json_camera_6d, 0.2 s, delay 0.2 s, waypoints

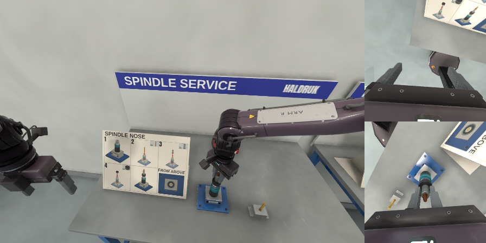R 145 226 587, 0 80 60, -59 -48 64, 21. L -372 193 407, 0 80 60, 100 -2 3, 110. Base. Camera 714, 0 -80 -61
{"right": {"position": [0.145, 0.226, 0.587], "rotation": [-0.804, 0.359, -0.474, -0.594, -0.484, 0.642], "gripper": 0.021}, "left": {"position": [-0.372, 0.193, 0.407], "rotation": [-0.033, -0.604, 0.797, 0.999, -0.021, 0.026], "gripper": 0.110}, "base": [0.000, 0.000, 0.000]}

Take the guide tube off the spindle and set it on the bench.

{"right": {"position": [0.144, 0.225, 0.586], "rotation": [-0.807, 0.356, -0.470, -0.590, -0.487, 0.644], "gripper": 0.000}, "left": {"position": [-0.372, 0.193, 0.407], "rotation": [-0.034, -0.604, 0.796, 0.999, -0.021, 0.026], "gripper": 0.110}, "base": [0.000, 0.000, 0.000]}
